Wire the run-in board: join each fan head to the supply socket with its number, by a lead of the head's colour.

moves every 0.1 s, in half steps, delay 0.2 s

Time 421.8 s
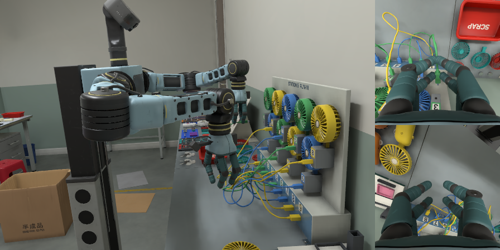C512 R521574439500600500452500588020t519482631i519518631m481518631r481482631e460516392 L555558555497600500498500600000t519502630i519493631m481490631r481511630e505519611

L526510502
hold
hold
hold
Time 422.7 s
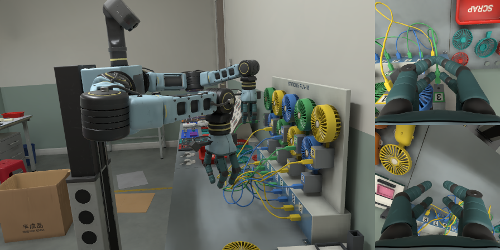C512 R521574439500600500452500588020t519482631i519518631m481518631r481482631e460516392 L564559555497600500506500600000t519502630i519493631m481490631r481511630e508518604

L520506502
L518506502
L516504502
L516502502
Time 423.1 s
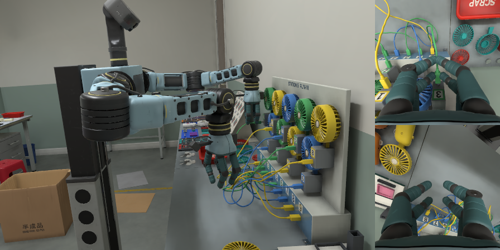C512 R521574439500600500452500588020t519482631i519518631m481518631r481482631e460516392 L568560555498600500505500600000t519502630i519493631m481490631r481511630e509518602

L518502502
L522502502
hold
hold
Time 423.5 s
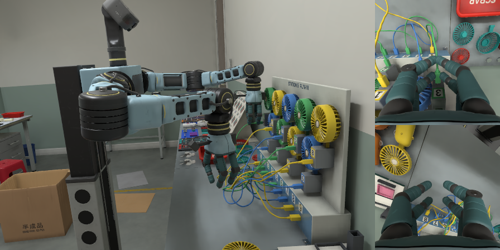C512 R521574439501600500452500588020t519482631i519518631m481518631r481482631e460516392 L569561555498600500506500600000t519502630i519493631m481490631r481511630e510518600

hold
hold
L510502502
L502502502
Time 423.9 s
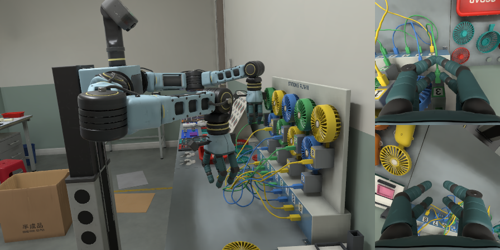C512 R520574439501600500452500588020t519482631i519518631m481518631r481482631e460516392 L570560555498600500506500600000t519502630i519493631m481490631r481511630e510517598

L506502502
L510502502
L512502502
hold
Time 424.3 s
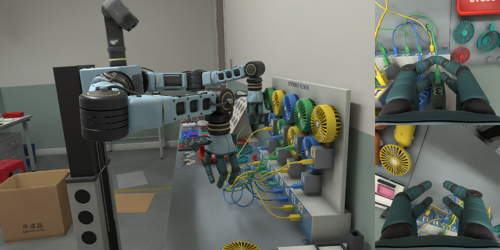C512 R521574439500600500452500588020t519482631i519518631m481518631r481482631e460516392 L571560555498600500506500600000t519502630i519493631m481490631r481511630e510517599

hold
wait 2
L502502502
L494502502
L494502502
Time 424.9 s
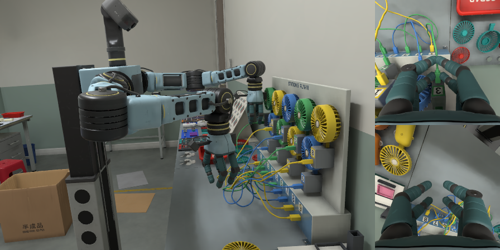C512 R521574439501600500452500588020t519482631i519518631m481518631r481482631e460516392 L571560555498600500506500600000t519502630i519493631m481490631r481511630e510517598

hold
L494500502
hold
hold
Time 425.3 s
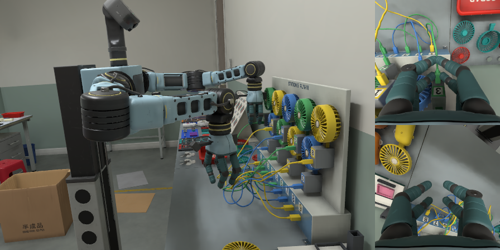C512 R521574439500600500452500588020t519482631i519518631m481518631r481482631e460516392 L571560555499600500505500600000t519502630i519493631m481490631r481511630e510517599

hold
L498500500t500468475i500545458m500544461
L500500500t500478484i500536472m500536474r500464475
Lt500498496i500512492m500513493r500486493
Lt500514500i500491499m500494500r500505500
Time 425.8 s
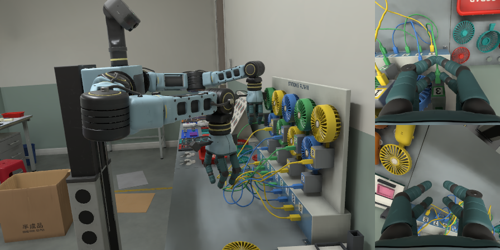C512 R521574439500600500452500588020t519482631i519518631m481518631r481482631e460516392 L571560555499600500505500600000t519502630i519493631m481490631r481511630e510518600

L500500502t500515501i500487501m500492501r500507501
Lt500514501i500486501m500491500r500507500
L500500502t500506501i500492501r500505501
Li500498500m500498500r500502500
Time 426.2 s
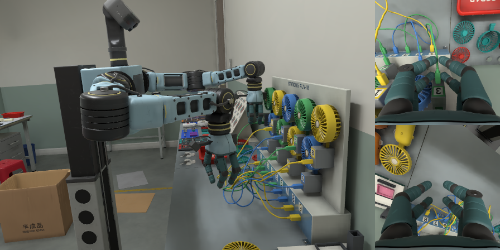C512 R521574439500600500452500588020t519482631i519518631m481518631r481482631e460516392 L571560555499600500505500600007t519513630i519489630m481486631r481515630e510517599

L496494502t500499500
L492490502r500499500
L484480502
L470470502
